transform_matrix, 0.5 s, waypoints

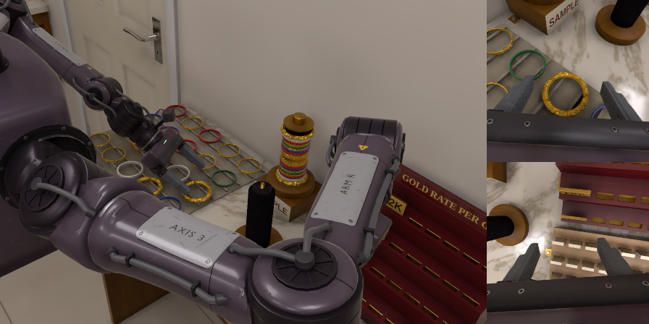R 474 -345 168, 19 20 -96, 21 -97 -15, 78. L 451 80 62, 43 -64 -64, -83 -56 0, 91. Base. Camera -62 -659 797, 54 59 -61, 76 -65 5
right matrix: 0.959 0.208 0.195 0.474 0.170 -0.966 0.196 -0.345 0.229 -0.155 -0.961 0.168; gripper: 0.078
left matrix: 0.359 -0.829 0.429 0.451 -0.531 -0.560 -0.636 0.080 0.768 0.000 -0.641 0.062; gripper: 0.091
base: 0.000 0.000 0.000

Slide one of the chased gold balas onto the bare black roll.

right matrix: 0.959 0.208 0.194 0.474 0.170 -0.966 0.196 -0.345 0.228 -0.155 -0.961 0.168
left matrix: 0.353 -0.829 0.433 0.457 -0.538 -0.559 -0.631 0.074 0.765 -0.010 -0.644 0.028; gripper: 0.073
